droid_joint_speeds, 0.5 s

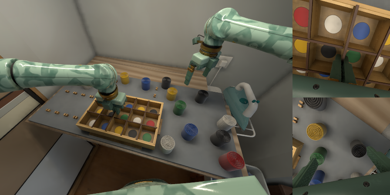R joints 102 49 -92 94 132 -113 57, 505 -275 168, -1 1 -100, 43 -90 -1, 110. L joints 98 30 -106 108 114 -89 84, 424 106 60, 0 -1 -100, -34 -94 1, 3. Torso joints 369. Base. Camera 133 -7 491, 64 -6 -76, -9 -100 0

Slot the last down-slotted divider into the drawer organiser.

[0.00, 0.00, 0.00, 0.00, 0.00, 0.00, 0.00, 0.00, -0.04, -0.01, -0.01, -0.01, -0.06, 0.03, -0.01, 1.00, 0.000, 0.000, 0.000, 0.000]
